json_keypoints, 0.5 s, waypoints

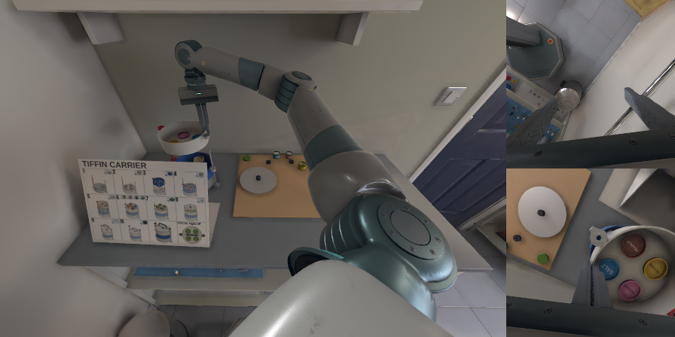R 687 -356 1123, 0 0 -100, 46 89 0, 2. L 199 554 1193, 0 0 -100, 0 100 0, 128. Base. Head -45 41. Camera 114 -58 1463, 53 -53 -66, -70 -71 0
{"right": {"points": [687.3, -355.6, 1243.5, 682.1, -365.8, 1123.5, 692.3, -346.3, 1123.4]}, "left": {"points": [198.8, 554.4, 1313.3, 198.5, 628.3, 1193.2, 198.6, 480.3, 1193.3]}, "base": [0.0, 0.0, 0.000], "head": [-0.778, 0.722]}

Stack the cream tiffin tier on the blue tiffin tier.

{"right": {"points": [686.9, -356.5, 1180.5, 682.9, -365.2, 1060.5, 692.0, -347.4, 1060.6]}, "left": {"points": [198.6, 554.3, 1313.3, 198.5, 628.2, 1193.2, 198.6, 480.2, 1193.3]}, "base": [-0.1, -0.2, 0.000]}
